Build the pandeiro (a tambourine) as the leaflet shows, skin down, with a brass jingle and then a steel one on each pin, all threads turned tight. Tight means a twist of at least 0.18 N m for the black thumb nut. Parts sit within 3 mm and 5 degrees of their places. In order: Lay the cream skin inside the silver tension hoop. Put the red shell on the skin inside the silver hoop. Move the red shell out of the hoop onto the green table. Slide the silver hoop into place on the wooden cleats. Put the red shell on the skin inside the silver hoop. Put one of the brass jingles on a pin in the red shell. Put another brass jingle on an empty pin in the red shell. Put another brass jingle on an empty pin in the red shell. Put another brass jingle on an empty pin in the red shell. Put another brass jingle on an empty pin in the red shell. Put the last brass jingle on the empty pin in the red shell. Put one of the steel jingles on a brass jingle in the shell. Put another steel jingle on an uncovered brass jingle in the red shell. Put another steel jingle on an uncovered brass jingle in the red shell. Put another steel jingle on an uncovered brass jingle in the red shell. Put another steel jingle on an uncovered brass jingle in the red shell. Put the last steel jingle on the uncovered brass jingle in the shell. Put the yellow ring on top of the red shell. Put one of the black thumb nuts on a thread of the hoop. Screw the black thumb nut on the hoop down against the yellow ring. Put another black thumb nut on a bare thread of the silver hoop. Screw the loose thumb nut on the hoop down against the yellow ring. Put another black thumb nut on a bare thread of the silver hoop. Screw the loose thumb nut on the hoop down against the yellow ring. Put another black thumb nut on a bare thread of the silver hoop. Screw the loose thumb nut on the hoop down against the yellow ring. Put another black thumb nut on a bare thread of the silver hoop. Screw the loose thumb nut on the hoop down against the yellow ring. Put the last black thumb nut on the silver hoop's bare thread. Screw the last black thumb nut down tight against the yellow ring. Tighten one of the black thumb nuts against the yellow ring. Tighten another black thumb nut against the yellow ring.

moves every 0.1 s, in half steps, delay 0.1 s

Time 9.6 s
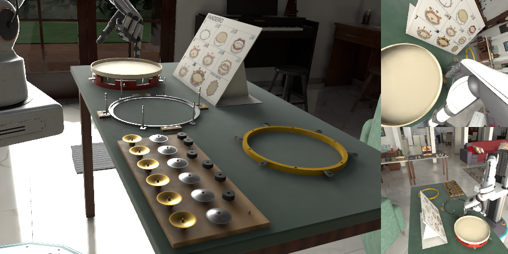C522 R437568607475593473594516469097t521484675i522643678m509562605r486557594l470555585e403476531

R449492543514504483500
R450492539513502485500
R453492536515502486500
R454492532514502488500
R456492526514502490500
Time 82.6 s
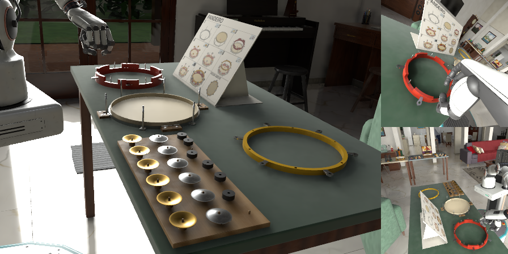C522 R414587629513599493590485458013t524542654i525592656m509561605r486557594l470555585e383499544

R496542511
R499524504
R500508500502498501500
hold
hold
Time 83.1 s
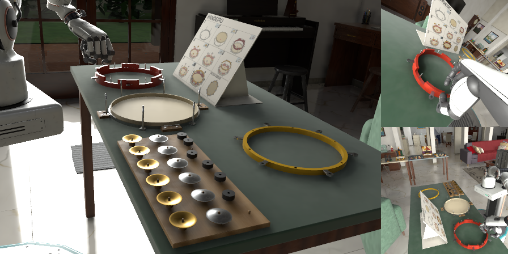C522 R414594632513599494590486459013t524542654i525592656m509561605r486557594l470555585e382503546

hold
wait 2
R501496496
hold
hold
R501498498
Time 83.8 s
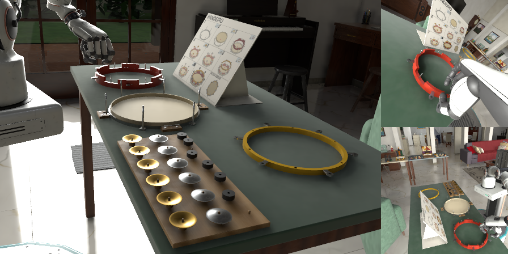C522 R414594632513599494590486459013t524542654i525592656m509561605r486557594l470555585e382503546

R501504498
R499512497
R499518497
R499522497
R499524497
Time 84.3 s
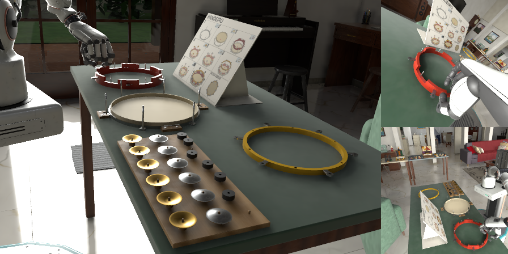C522 R414598632513599494590486459013t524542654i525592656m509561605r486557594l470555585e382505547

R499524497
R501518498
R501510498
R499502497
hold
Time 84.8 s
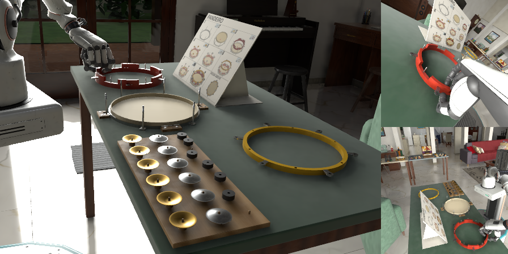C522 R414603632513599494590486459013t524542654i525592656m509561605r486557594l470555585e382508547

hold
hold
Rt500505500i500495500
hold
Ri500495500
Ri501495500
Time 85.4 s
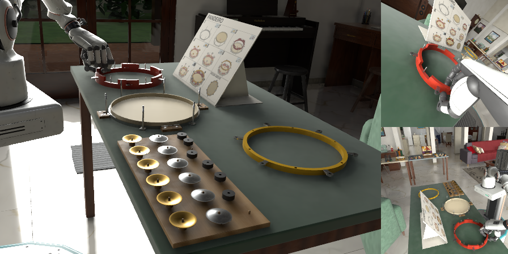C522 R414603632513599494590486459006t524547654i525587657m509561605r486557594l470555585e382508547

Rt500501500i500495500
Rt500502500i500495500
Rt500503500i500498500
Rt500504500i500500499
Rt500504500
Rt500504500
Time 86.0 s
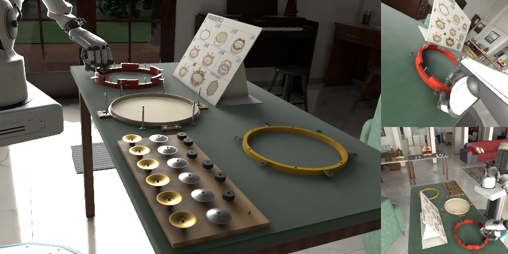C522 R414603632513599494590486459000t524551655i525583657m509561605r486557594l470555585e382508547

Rt500504500
Rt500504500
R501498496t500499500
Rt501505497i501494497m500500498r500500498l500500498
Rt502511493i502487494m500500495r500500496l501500496
Rt503516491i503484492
Rm500500495r500500496l501501496
